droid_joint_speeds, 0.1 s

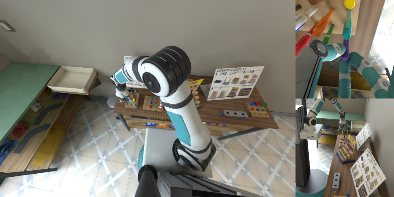R joints -51 32 105 -1 39 -79, 411 424 143, 7 6 -100, -65 76 0, 10, tips 0 -13 147, 111 -36 131, 8 11 147, -8 10 147, -112 -36 129. Torso joints 693. Base. Camera 9 196 843, 51 5 -86, 10 -99 0

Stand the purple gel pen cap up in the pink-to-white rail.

[0.00, 0.00, 0.00, 0.00, 0.00, 0.00, 1.00, 0.000, 0.039, -0.017, -0.027, 0.006, 0.021, -0.022, -0.033, -0.017, 0.024, -0.028, -0.017, 0.030, 0.010, 0.025, 0.000, 0.000, 0.000, 0.00]
